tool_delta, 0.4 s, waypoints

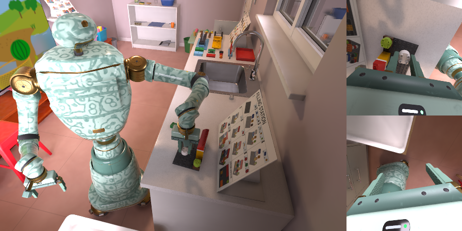R -556 861 472, 0 100 0, -96 0 -27, 110. L 61 668 564, 1 100 -1, -97 2 25, 30. Base. Camera 1196, 1 64 77, 100 -1 0

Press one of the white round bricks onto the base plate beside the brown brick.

R501500500 L488519551498499509490 B500500500
